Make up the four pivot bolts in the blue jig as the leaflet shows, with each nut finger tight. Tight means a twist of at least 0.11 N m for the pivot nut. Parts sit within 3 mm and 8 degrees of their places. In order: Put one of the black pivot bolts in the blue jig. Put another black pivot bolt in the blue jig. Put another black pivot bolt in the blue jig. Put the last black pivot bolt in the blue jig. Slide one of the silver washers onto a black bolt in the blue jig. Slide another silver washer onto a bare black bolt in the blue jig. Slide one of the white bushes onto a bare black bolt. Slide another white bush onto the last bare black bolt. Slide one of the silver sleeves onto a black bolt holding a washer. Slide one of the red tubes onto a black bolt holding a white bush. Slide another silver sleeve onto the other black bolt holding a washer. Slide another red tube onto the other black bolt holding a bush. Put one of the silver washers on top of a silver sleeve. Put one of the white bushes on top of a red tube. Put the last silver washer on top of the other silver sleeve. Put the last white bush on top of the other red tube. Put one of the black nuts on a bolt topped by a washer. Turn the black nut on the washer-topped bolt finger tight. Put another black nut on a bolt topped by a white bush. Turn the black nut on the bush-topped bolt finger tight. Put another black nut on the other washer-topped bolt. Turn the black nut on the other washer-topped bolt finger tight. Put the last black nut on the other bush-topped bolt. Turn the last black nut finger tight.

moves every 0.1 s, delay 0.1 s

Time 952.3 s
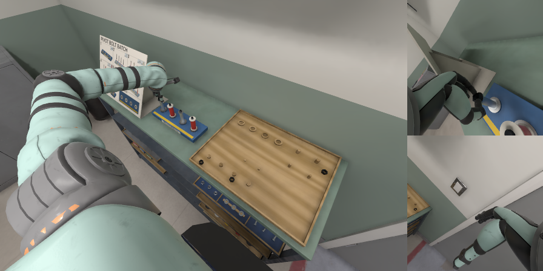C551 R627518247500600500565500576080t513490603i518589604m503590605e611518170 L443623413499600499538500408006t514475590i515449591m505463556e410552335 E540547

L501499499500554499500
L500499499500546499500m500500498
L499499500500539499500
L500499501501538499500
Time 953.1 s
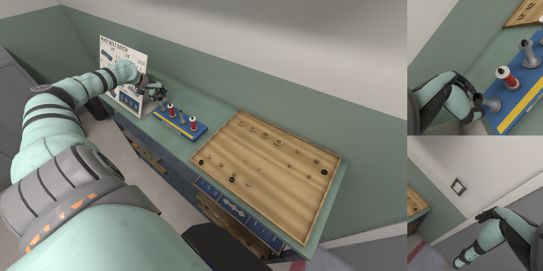C551 R627518247500600500565500576080t513490603i518589604m503590605e611518169 L444623413500600500422500438006t514474590i515449591m505463553e408562332 E540547

hold
L500499498500500500500
hold
Lt501494498i501505498m500499499
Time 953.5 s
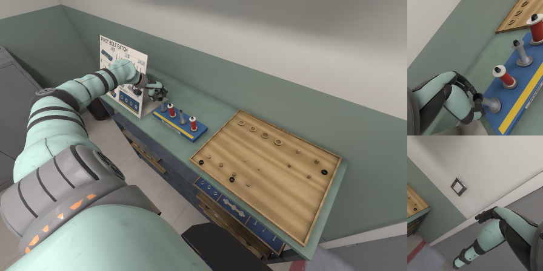C551 R627519247500600500565500576080t513490603i518589604m503590605e611518169 L444623413500600500421500439006t514475590i515449591m505462553e408563332 E540547

Lt500498499i500502499
Lt500501500i500499500m500501500
Lm500501501
Lt500502500i500498500
L500498499t500503501i500498500
Lt500504501i500497500
Lt500503500i500497500m500500501
Lt500500499i499497500m500500504
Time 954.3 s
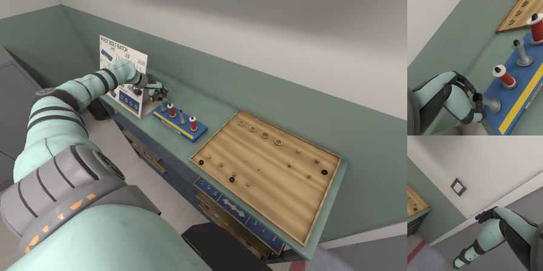C551 R627519247500600500565500576080t513490603i518589604m503590605e611518169 L444623413500600500421500439012t514479591i515445591m505463554e408563332 E540547

Lm500500505
L500498499500499500500t500499500m500500505
L499498499500483500500m500500505
L499498499500463501500
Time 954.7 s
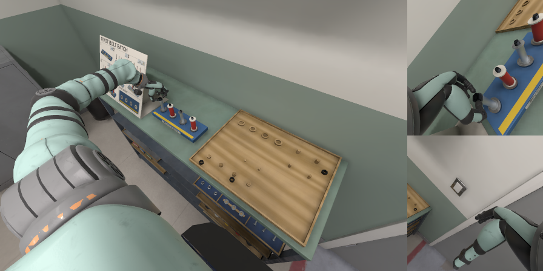C551 R627519247500600500565500576080t513490603i518589604m503590605e611518169 L443623413500600500428500431012t514478590i514443591m505464560e407560331 E540547

L500498498500457500500
L500498497500460499500m500500501
L500498497500461499500
L500498499500457500500
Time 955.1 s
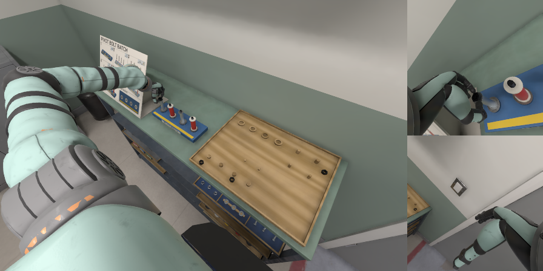C551 R627519247500600500565500576080t513490603i518589604m503590605e611518170 L443623413500600499483499401012t514478591i514443591m505464562e406548332 E540547

L499498500501450500500
L498497500501446501500
L499497500501446501500
L500498499500445501500
